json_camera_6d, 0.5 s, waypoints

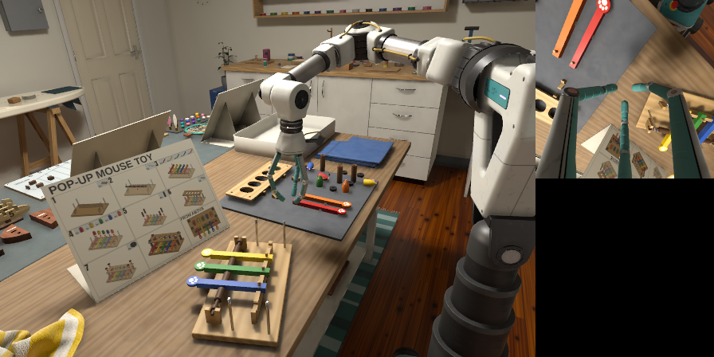R 67 53 1015, 2 89 45, -39 43 -82, 32, tips 0 -23 200, 19 11 199, -20 12 200. Base. Camera 612, -4 -90 -44
{"arm": {"position": [0.067, 0.053, 1.015], "rotation": [0.920, 0.157, -0.359, -0.391, 0.425, -0.816], "gripper": 0.032, "thumb": [0.000, -0.023, 0.200], "index": [0.019, 0.011, 0.199], "middle": [-0.020, 0.012, 0.200]}, "base": [0.000, 0.000, 0.000]}

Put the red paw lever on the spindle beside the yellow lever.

{"arm": {"position": [0.125, 0.036, 1.140], "rotation": [0.867, 0.189, -0.462, -0.497, 0.401, -0.769], "gripper": 0.033, "thumb": [0.000, -0.022, 0.199], "index": [0.019, 0.011, 0.200], "middle": [-0.019, 0.011, 0.200]}, "base": [0.000, 0.000, 0.000]}
